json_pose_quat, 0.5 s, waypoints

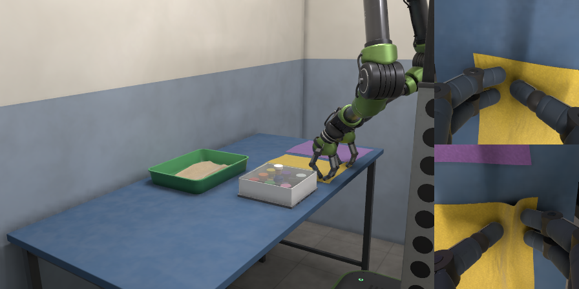R 243 -99 18, 0 0 -100, -100 0 0, 17, tips 0 -12 146, 12 21 147, -12 23 147. L 244 100 16, 0 0 -100, 100 0 0, 6, tips 0 12 141, 12 -9 144, -12 -13 144. Base. Camera -346 1547 555, 58 -77 -26, -80 -59 -3
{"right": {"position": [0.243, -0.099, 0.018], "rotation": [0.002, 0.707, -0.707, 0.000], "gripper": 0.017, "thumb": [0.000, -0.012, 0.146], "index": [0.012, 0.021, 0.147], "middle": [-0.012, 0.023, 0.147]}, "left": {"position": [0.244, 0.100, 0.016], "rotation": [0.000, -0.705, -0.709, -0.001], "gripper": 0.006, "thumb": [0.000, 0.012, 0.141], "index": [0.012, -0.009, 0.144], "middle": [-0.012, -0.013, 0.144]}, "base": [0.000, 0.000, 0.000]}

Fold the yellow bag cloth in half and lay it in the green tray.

{"right": {"position": [0.244, -0.099, 0.018], "rotation": [0.000, 0.707, -0.707, 0.000], "gripper": 0.009, "thumb": [0.000, -0.005, 0.145], "index": [0.012, 0.020, 0.147]}, "left": {"rotation": [0.000, -0.706, -0.709, -0.002], "gripper": 0.003, "thumb": [0.000, 0.012, 0.146], "index": [0.012, -0.007, 0.147], "middle": [-0.012, -0.010, 0.147]}}
